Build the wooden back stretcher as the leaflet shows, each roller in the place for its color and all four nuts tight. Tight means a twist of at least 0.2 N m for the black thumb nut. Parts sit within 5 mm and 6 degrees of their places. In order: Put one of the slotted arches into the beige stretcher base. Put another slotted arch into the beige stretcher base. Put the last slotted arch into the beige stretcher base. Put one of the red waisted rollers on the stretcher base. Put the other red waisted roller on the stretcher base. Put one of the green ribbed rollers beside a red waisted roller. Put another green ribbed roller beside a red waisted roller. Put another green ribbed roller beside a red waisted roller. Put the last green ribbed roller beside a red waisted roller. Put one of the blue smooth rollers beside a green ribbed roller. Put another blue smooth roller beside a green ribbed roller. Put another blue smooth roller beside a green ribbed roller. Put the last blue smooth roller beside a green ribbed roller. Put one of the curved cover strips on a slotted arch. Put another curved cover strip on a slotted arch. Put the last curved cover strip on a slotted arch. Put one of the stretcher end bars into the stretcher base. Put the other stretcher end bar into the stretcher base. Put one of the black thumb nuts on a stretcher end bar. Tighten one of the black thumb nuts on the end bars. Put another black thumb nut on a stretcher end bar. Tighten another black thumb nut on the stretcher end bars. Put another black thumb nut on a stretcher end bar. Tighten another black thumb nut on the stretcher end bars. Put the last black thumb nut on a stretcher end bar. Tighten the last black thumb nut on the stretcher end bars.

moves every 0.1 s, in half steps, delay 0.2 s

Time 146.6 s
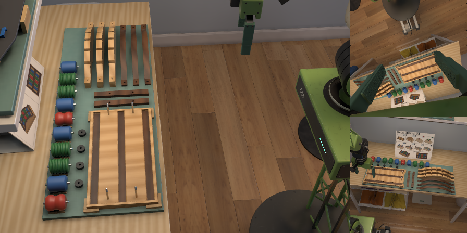C546 R544679490500600500497500400104e617526486

hold
B495500494
B484500480
B469500462
B457499448
B452497442
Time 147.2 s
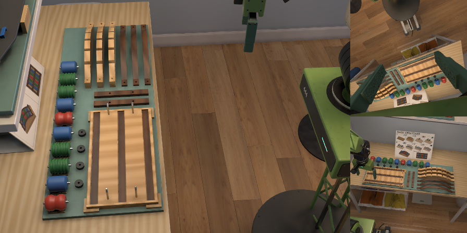C546 R551679496501600500491500400104e624526488

B454495443
B462494452
B474495467
B489497485
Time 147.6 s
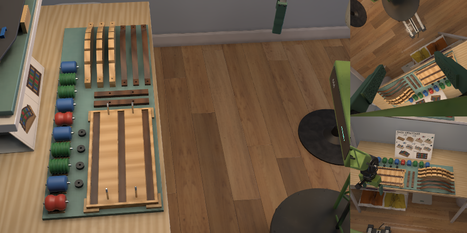C546 R572679513500600500475500403104e640526493

hold
hold
hold
hold
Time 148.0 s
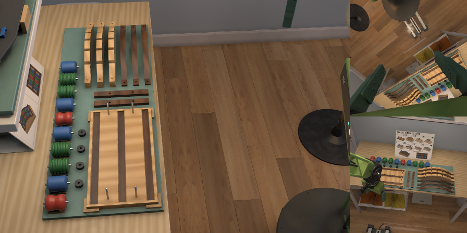C546 R577679517501600500471500404104e647526496

hold
hold
hold
hold
hold
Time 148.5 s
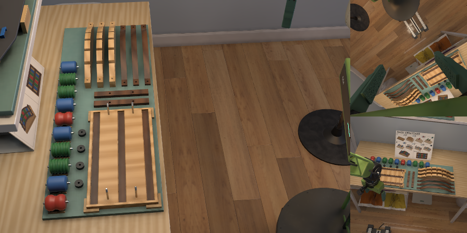C546 R577679517500600500471500404104e647526496

R500502500
R500510500e500510500
R500522500e502524499
R500534500e503536500
R500542500e498540501
R500552500e488542504
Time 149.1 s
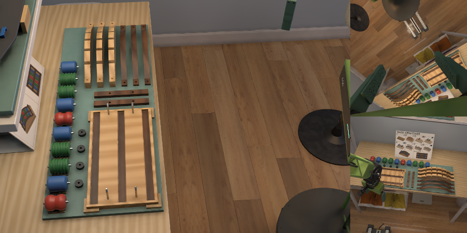C546 R577683517501600500471500404104e647531496

R500550500e490542503
R498542501e498542501
R500538500e502540499
R500540500e500540500
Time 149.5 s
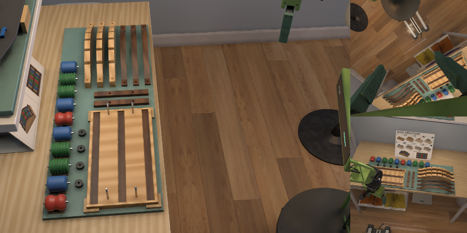C546 R577693517501600500471500404104e645540496

R500538500e502540499
R500538500e502540499
R500540500e502540499
R500542500e500542500
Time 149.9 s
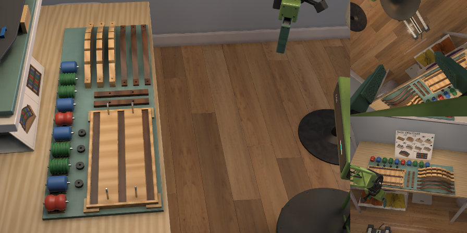C546 R577701517501600500471500404104e645547496

R500540500e502540499
R500538500e502540499
R500540500e500540500
R500540500e500540500
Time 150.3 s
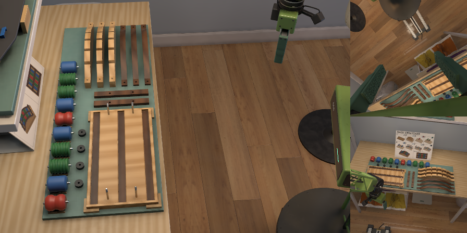C546 R577711517501600500471500404104e645558496

R500536500e504540499
R500528500e515540496
R500516500e512526496
hold
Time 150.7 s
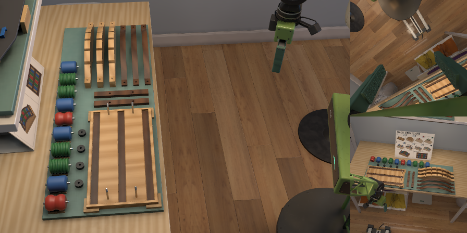C546 R577720517501600500471500404104e647567496

hold
hold
hold
hold
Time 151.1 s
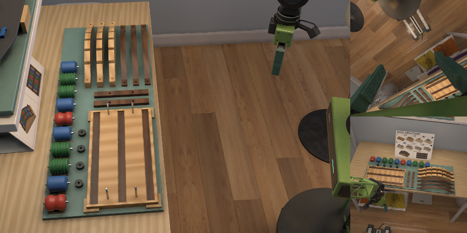C546 R577721517500600500471500404104e647568496

R467502523500492500460
R435502547500482500460
R416502562500478500460
R415500563500476500460
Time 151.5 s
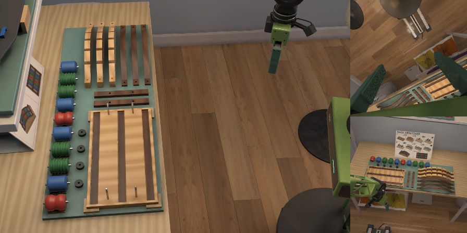C546 R573721521500600500476500403099e644568497

R413500564500474500460
R410502564501472502471
R413500564501470502500
R412502566501470502500
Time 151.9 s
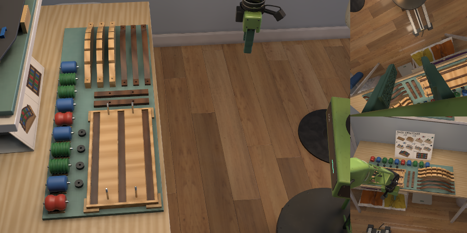C546 R553721535501600499495499400044e627571505

R412502565501470502500
R412500563501468502500
R410500564500468500500
R412502565500468500500
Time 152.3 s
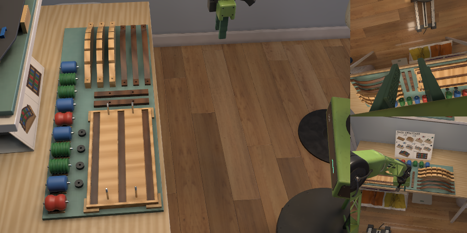C546 R534721549501600500519500402036e610576514

R413502564501466502500
R412502563501466502500
R410504564501466502500
R412508566501464502500
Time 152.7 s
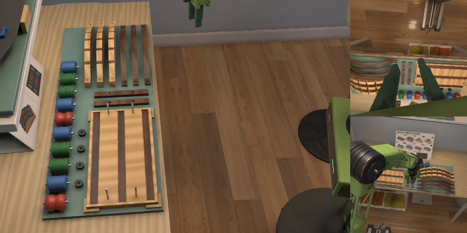C546 R514721564501600500543499410036e595582523

R413510564501464502500
R413512564501466502500
R412516563501466502500
R413518561501466502500
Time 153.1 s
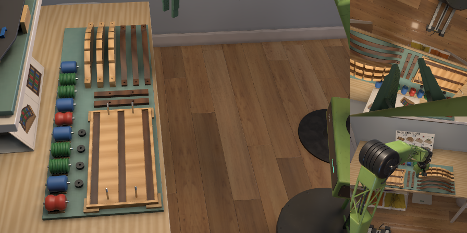C546 R492723580501600500568499427036e576594535

R415524563501466502500
R415528563500466500500
R416534562500466500500
R418540561501466502500
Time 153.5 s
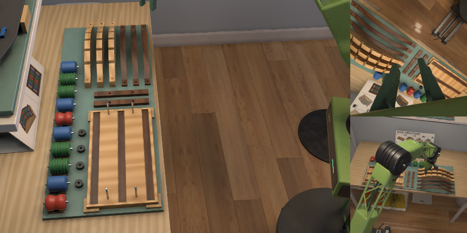C546 R475727592501600500584499445036e565604543

R421546558500468503500
R424556556500470503500
R429566552501470502500
R435574544501470502500
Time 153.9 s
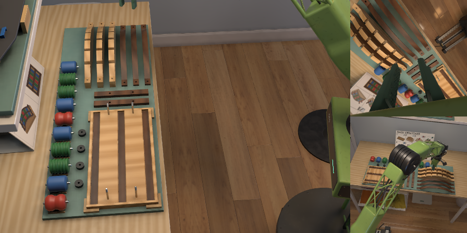C546 R455738607501600499596499471036e546625556

R444584539501472502500
R453592535501472502500
R464596526501474502500
R475598517501478502500
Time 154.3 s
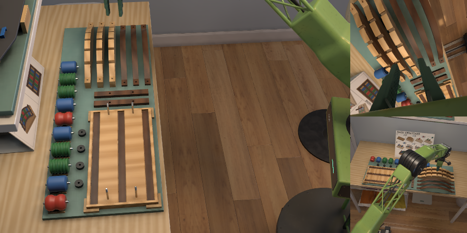C546 R444753616501600500600499490036e536639562

R486586508501482502500
R494568502500486500500
R498536501500492500500
R500512500
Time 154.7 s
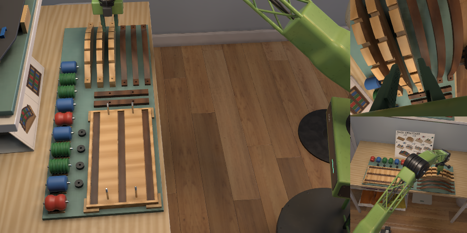C546 R439773619501600500600499507036e528654568

hold
hold
R498522501500500500493
R498540501
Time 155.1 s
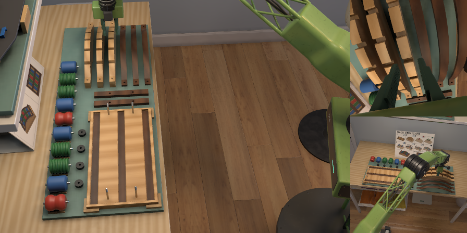C546 R439776619501600500600499509036e526657568

R498548501
R500540500
R500532500
R500522500
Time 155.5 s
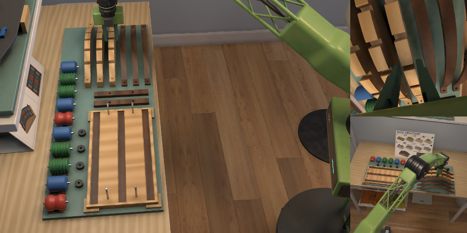C546 R439785619501600500600499509029e524662570

R500510500
hold
hold
hold
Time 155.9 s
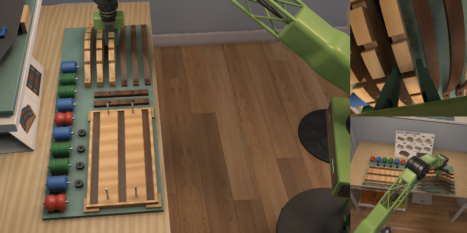C546 R439789619501600500600499509029e523664570

R500500500500500500483
hold
hold
hold
hold
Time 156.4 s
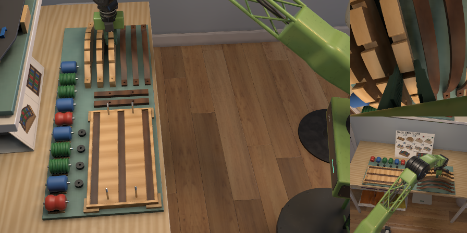C546 R439789619500600500600500509022e523664570

hold
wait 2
R500466500
R502430496
R507408479501500502500
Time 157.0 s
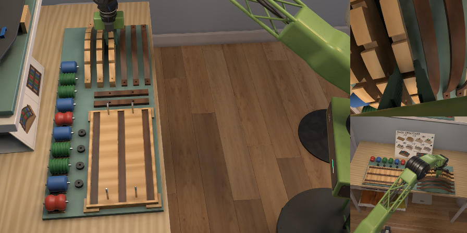C546 R439789619500600500600500509022e523664570

R513412459
R520432433
R527456412
R531478401
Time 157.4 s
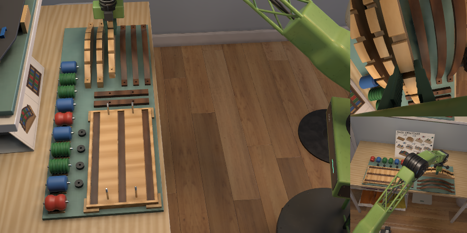C546 R440772614500600500600500509022e528651565

R531488398
R534494399
R534498399
R533496400500500500500
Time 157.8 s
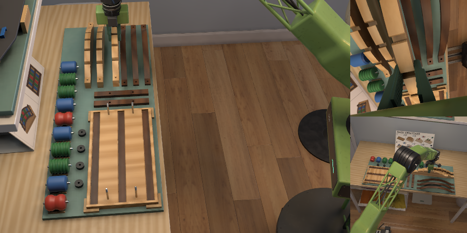C546 R448766591500600501600500509022e534634549

R531498398
R533498397
R531498398
R533496400
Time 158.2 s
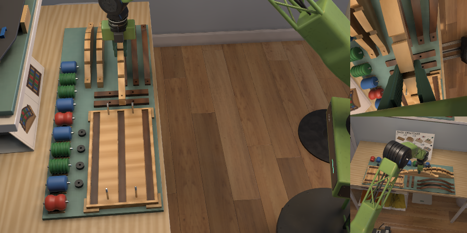C546 R455766568499600501600500509022e537625536

R533496400
R534498399
R531498398502500499500
R531496398
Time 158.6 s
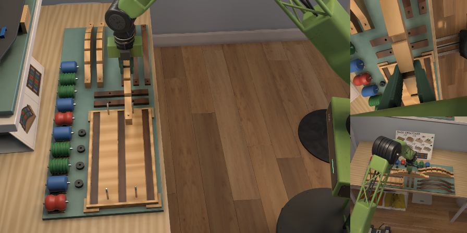C546 R461766548499600501600500509022e539619526

R533498397
R533498400
R533498400
R531502398
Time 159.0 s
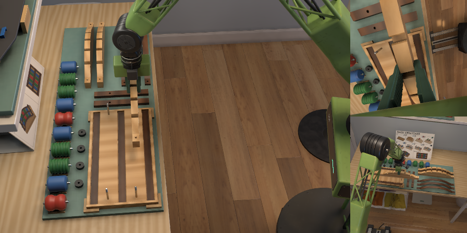C546 R469766522500600502600500509022e542613508

R533508400
R529524408
R526542423
R515552452
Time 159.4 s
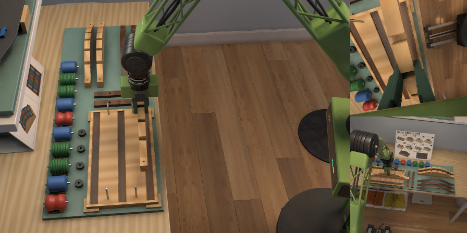C546 R475767503500600502600500509022e544610498

R507550479
R502532496500500500500
R500512500
R502500499
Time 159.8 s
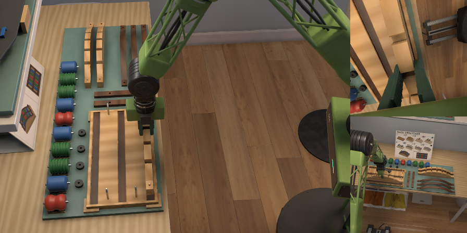C546 R479779491500600502600500509022e538616491

hold
R500498500
hold
hold
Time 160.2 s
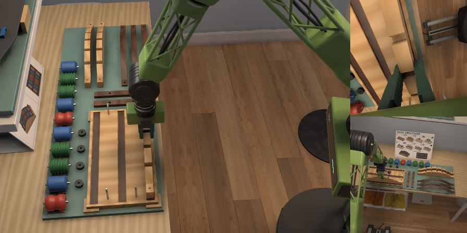C546 R479780491500600502600500509022e537616491

hold
R501508502
R501518502
R500518500
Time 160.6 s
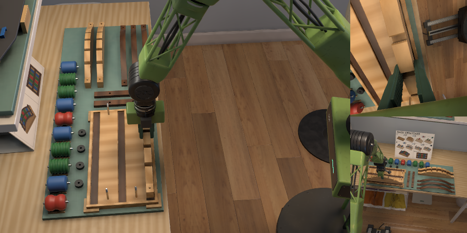C546 R479780491500600502600500509022e537617491

R502510499
R502504496
R501502494
R500502497
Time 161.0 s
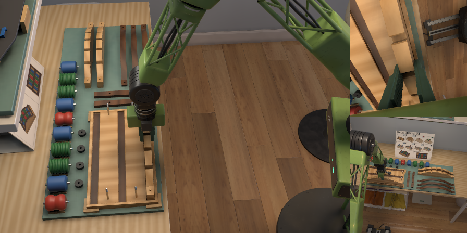C546 R480784491500600502600500509022e535619491

R500506500497500500500
R498506501
R500506503497500500500
hold
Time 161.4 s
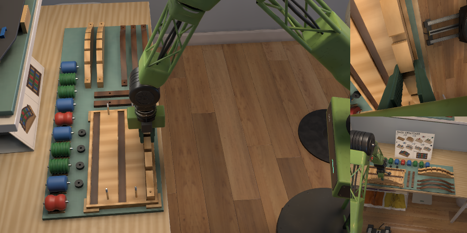C546 R479785491500600501600500509022e534619491

hold
hold
R500502500500500500514
hold
hold
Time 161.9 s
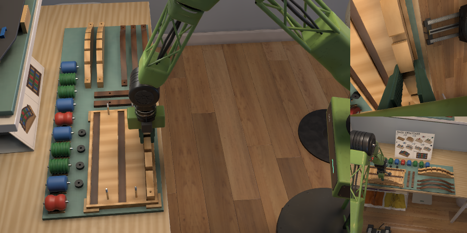C546 R479786491500600500600500509022e533620491

hold
hold
hold
R500472500
R498446504
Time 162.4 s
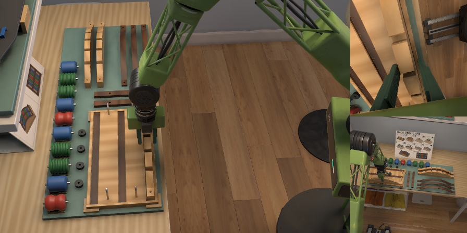C546 R479786491500600500600500509036e533620491

R490438529
R475452558
R467470580
R464488590
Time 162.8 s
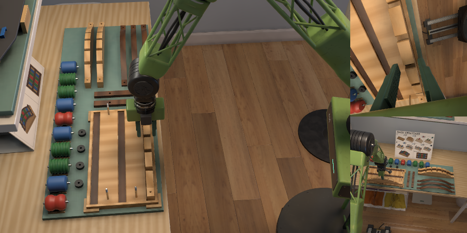C546 R478775495500600500600500509036e540614496

R462500594
R461502595
R461500592
R460502594
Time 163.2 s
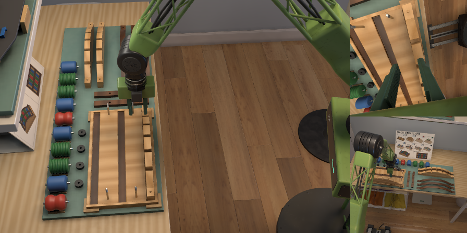C546 R470773515500600500600500509036e538617509

R462500594
R462498594
R461500592
R460502594
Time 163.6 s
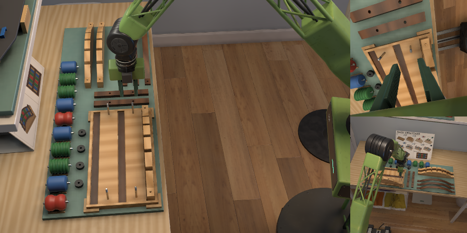C546 R462773534500600500600500509036e535621518

R461500595
R462500594
R462500594
R462502594
